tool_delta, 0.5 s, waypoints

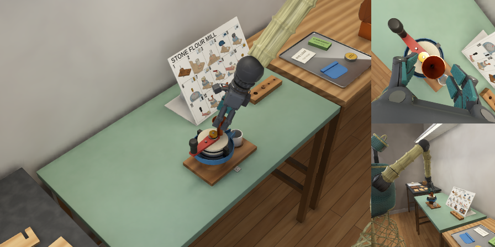R 95 1084 1179, -34 94 8, 23 0 97, 77. Base. Camera 1299, -2 69 73, 100 3 0

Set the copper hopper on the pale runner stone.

R481500411498498503535 B500500500
